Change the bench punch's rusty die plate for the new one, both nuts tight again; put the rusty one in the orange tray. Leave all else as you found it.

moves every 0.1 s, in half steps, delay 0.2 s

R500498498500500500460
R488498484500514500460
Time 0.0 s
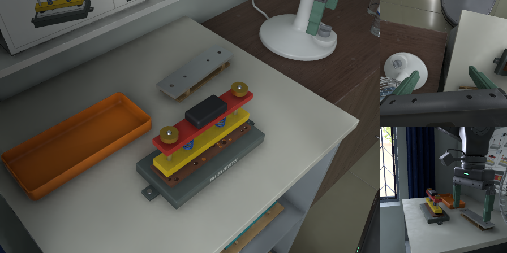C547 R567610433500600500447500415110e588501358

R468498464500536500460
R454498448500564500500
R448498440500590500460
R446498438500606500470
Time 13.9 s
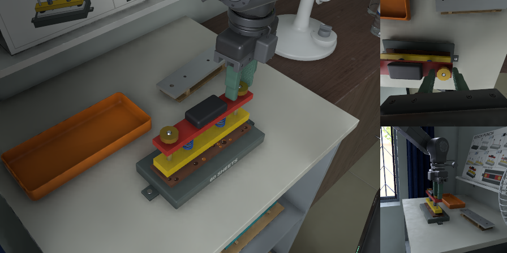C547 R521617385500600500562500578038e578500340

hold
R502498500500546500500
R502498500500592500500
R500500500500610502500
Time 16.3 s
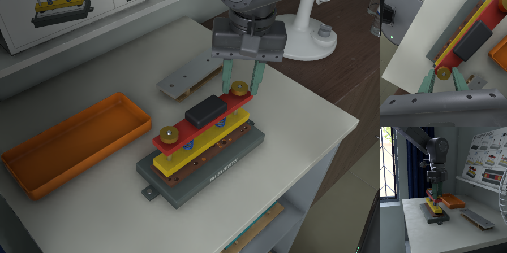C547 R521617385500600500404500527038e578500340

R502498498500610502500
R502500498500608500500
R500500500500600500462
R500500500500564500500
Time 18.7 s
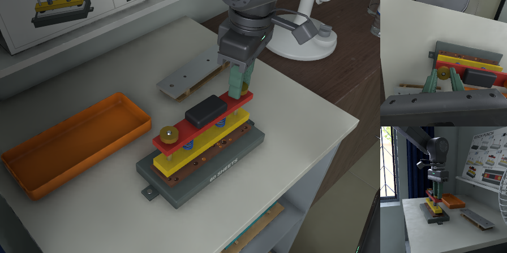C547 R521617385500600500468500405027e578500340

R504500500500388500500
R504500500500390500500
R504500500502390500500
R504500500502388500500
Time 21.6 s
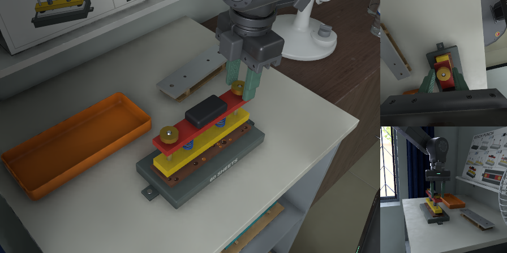C547 R521617385500600500535501406038e578500340

R502500500498610500500
R500500500500612500500
R500500500500612500500
R502498498500610500500
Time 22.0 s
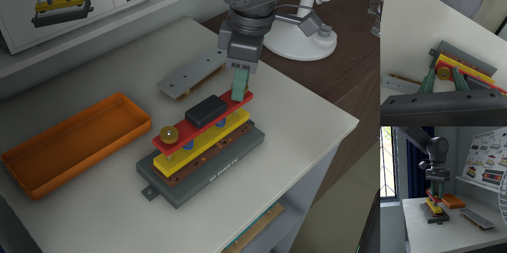C547 R522617385500600500454500411038e578500340

R502498500500610500500
R502500500500610500500
R502500500500612500500
R502500498500612500500
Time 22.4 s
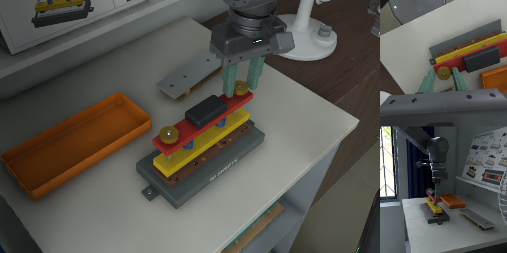C547 R521616385500600500403500475038e578500340

R500498498500610500500
R500498500500610500500
R502500500500610500500
R502500500500610500500
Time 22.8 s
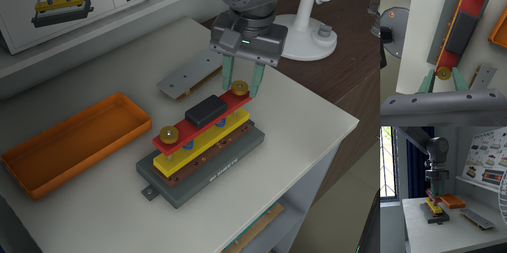C547 R521616385500600500416500555038e578500340

R502498500502600500462
R500498500502564500500
R500500498500526502500
hold
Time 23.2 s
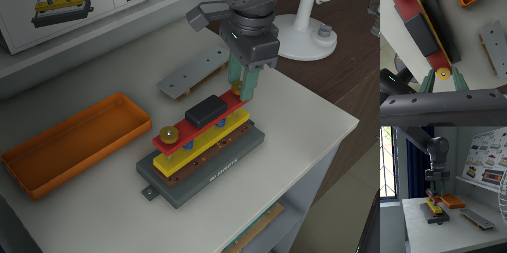C547 R522616385500600500477500597038e578500340

R502500500500500500500
hold
R502500500500492500500
R502500500500454500500
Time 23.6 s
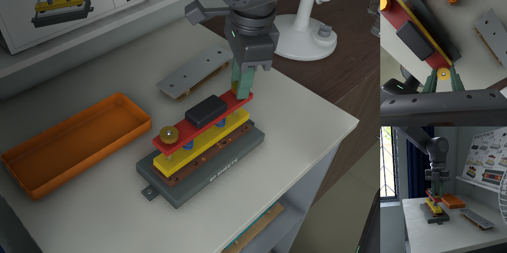C547 R521616385500600500483500598027e578500340

R502500500500412500500
R502500500500392500500
R502500500500390500500
R502500500500390500500
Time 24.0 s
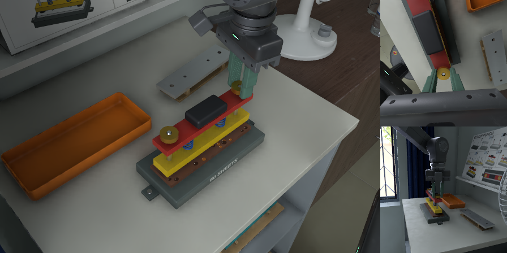C547 R521616385500600500434500575027e578500340

R502500500500388500500
R502500500500388500500
R502500500500390500500
R502500498500390500500
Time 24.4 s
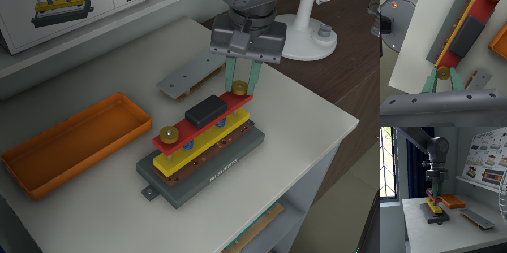C547 R521616385500600500400500501027e578500340

R502500498500388500500
R502500500500388500500
R502500500500390500500
R502500500500390500500
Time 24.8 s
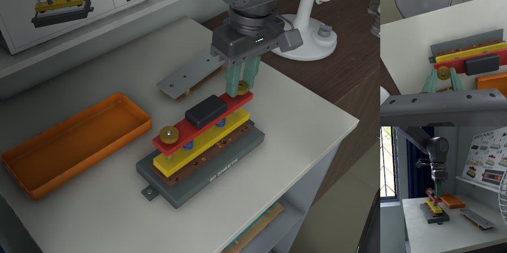C547 R521616385500600500432500426027e578500340

R502500500500388500500
R502500500500388500500
R502500500500388500500
R502500500500390500500
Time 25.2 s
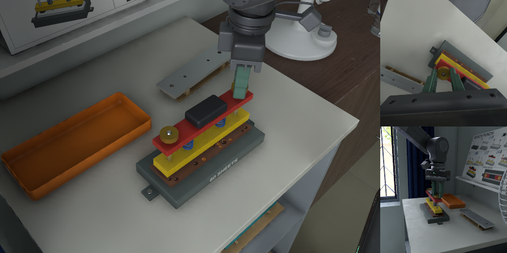C547 R521616385500600500499500400027e578500340

R502500500500390500500
R502500500500388500500
R502500500500388500500
R502500500500390500500
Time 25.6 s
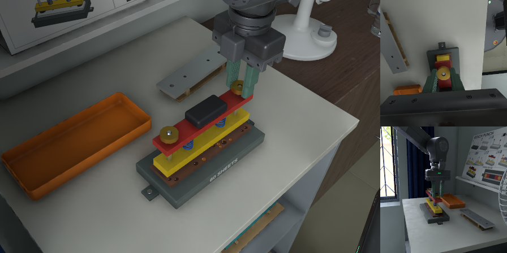C547 R521616385500600500573500432027e578500340

R502500500500390500500
R502500500500388500500
R502500500500388500500
R502500500500390500500
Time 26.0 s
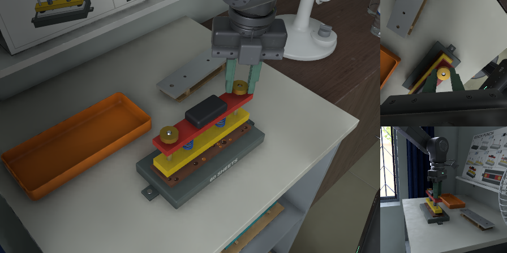C547 R521616385500600500598500519027e578500340

R502500500500398500511
R502500500500434500500
hold
hold
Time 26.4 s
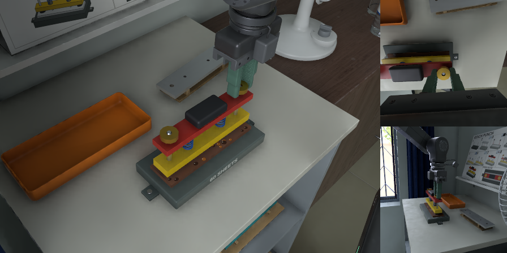C547 R521616385500600500563500577027e578500340

hold
hold
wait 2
R500498500500542500500
R502498500500586500500
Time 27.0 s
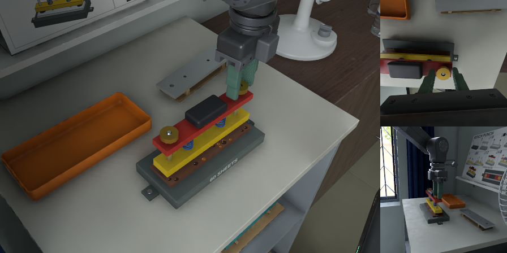C547 R522616385500600500562500578038e578500340

R502500498500602500500
R502500498500602500500
R500500500500602500500
R500498500500604500500
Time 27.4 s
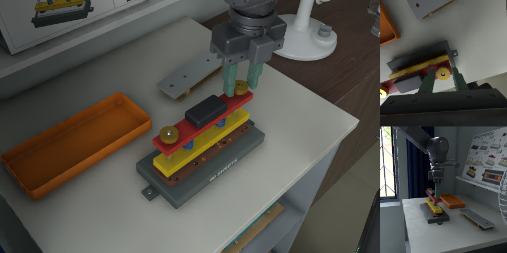C547 R522616385500600500596500529038e578500340

R502498500500604500500
R502498498500602500500
R502500498500602500500
R500500500500604500500
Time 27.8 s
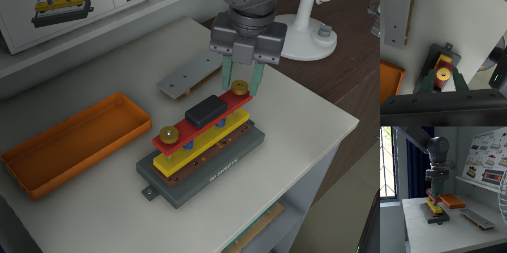C547 R522616385500600500589500454038e578500340

R500500500500604500500
R502500500500602500500
R502498500500602500500
R502498500500604500500
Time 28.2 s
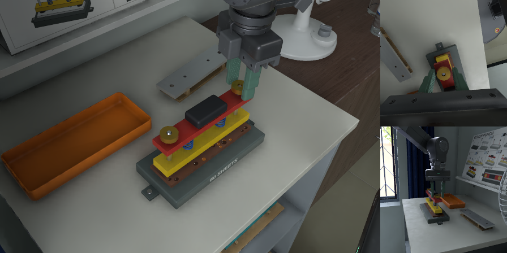C547 R521616385500600500531500405038e578500340

R500500498500604500500
R500500498500602500500
R502498500500602500500
R502498500500602500500
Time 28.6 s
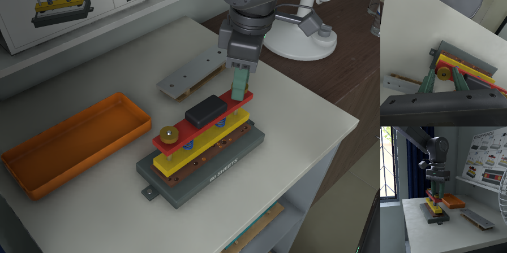C547 R521616385500600500455500411038e578500340

R502500500500604500500
R500500498500604500500
R500500500500602500500
R502498500500602502500
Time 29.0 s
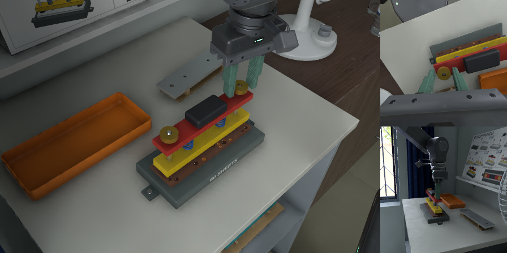C547 R522616385500600500405500468038e578500340

R502498500500602502500
R502500498500592500462
R500500498500558500500
R500500500500524500500
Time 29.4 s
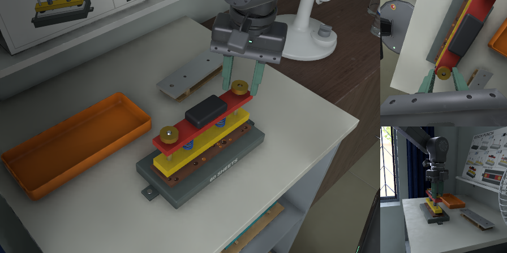C547 R522616385500600500409500542038e578500340

R502498500
hold
hold
R502498498500492500500
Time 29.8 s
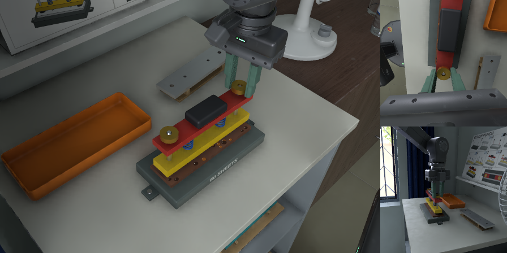C547 R521616385500600500419500558027e578500340

R502498498500456500500
R502498498500416500500
R502498498500398500500
R502498498500394500500
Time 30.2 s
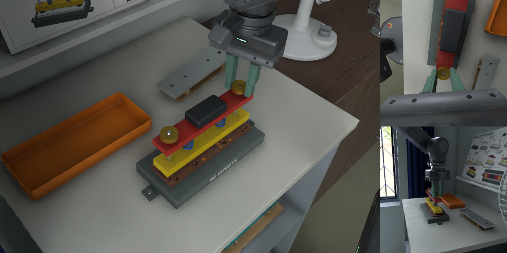C547 R521616385500600500408500538027e578500340

R502498498500392500500
R502498498500392500500
R502498498500394500500
R502498498500394500500
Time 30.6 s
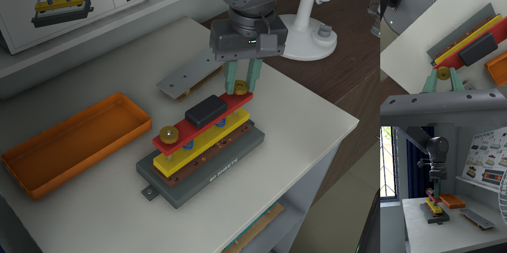C547 R521616385500600500408500460027e578500340

R502498500500394500500
R502498500500394500500
R502498500500394500500
R502498500500394500500
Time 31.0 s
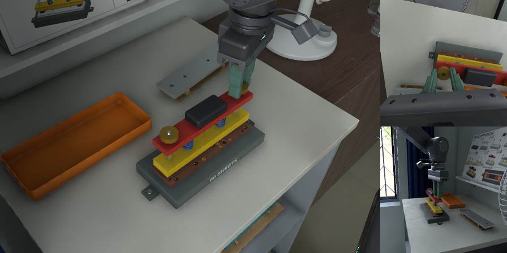C547 R521616385500600500465500406027e578500340

R502498500500394500500
R502498500500394500500
R502498500500392500500
R502498500500392500500
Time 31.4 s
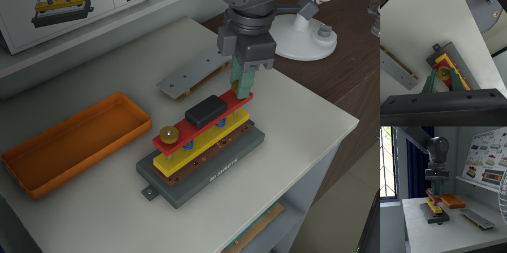C547 R521616385500600500542500409027e578500340

R502498500500394500500
R502498500500394500500
R502498500500394500500
R502498500500402500500
